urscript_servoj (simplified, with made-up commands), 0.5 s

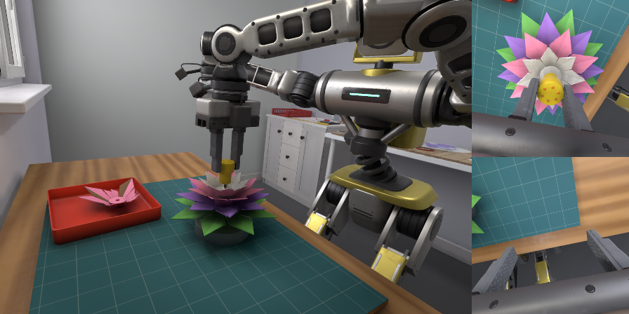R joints 118 67 -104 117 -74 96 -123, 371 -282 943, 0 0 -100, -12 -99 0, 97. L joints 115 -5 -118 64 -53 77 148, 480 -56 910, 0 0 -100, -100 2 0, 32. Torso joints 301. Base. Camera 768 326 1057, -61 -75 -26, -79 61 7
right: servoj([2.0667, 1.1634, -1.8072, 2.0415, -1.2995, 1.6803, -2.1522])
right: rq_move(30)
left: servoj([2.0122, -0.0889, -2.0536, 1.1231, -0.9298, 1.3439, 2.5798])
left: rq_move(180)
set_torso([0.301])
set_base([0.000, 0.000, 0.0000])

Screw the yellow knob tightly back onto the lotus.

left: servoj([2.0124, -0.0960, -2.0851, 1.1371, -0.9157, 1.3096, 2.7486])
left: rq_move(252)
set_base([0.000, 0.000, -0.0001])
